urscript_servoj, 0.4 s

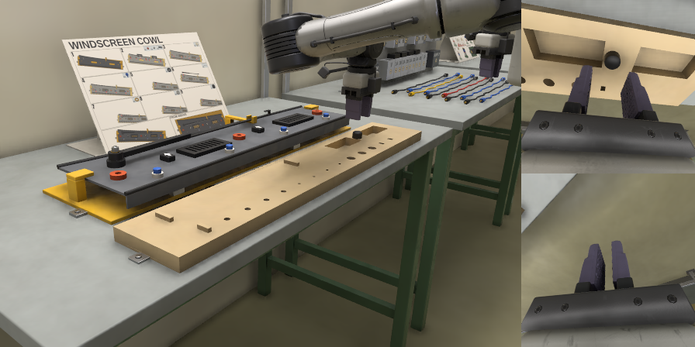R joints 77 55 -80 123 84 -94 67, 430 -241 154, 0 0 -100, 0 -100 0, 13. L joints 70 42 -83 111 74 -89 92, 471 168 67, 0 0 -100, 40 -92 0, 40. Torso joints 374. Base. Camera -505 939 344, 84 -43 -34, -45 -89 2
servoj([1.3476, 0.9685, -1.3896, 2.1448, 1.4645, -1.6379, 1.1628]) # right
rq_move(220) # right
servoj([1.2187, 0.7250, -1.4548, 1.9314, 1.2841, -1.5528, 1.6047]) # left
rq_move(148) # left
set_torso([0.374])
set_base([0.000, 0.000, 0.0000])

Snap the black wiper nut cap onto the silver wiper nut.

servoj([1.2141, 0.7096, -1.4540, 1.9230, 1.2786, -1.5539, 1.6373]) # left
